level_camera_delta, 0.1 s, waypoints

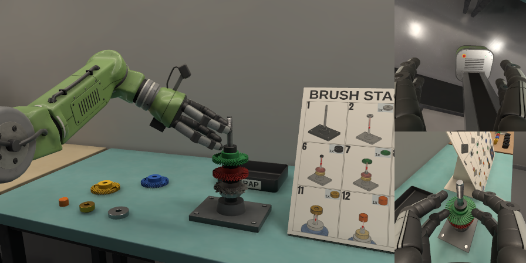R 39 177 737, 86 51 -2, -2 0 -100, 39, tips 18 -28 147, 18 27 147, -18 28 147, -18 -28 147. L -664 193 651, 0 100 0, 99 0 -11, 126, tips 18 74 147, 18 -74 147, -18 -74 147, -18 74 147. Base. Camera 360, -1 23 97, 100 4 0

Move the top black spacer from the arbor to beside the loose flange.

R521510499500500500483t500509500i500492500m500492500r500508500 L500500500 B500500500
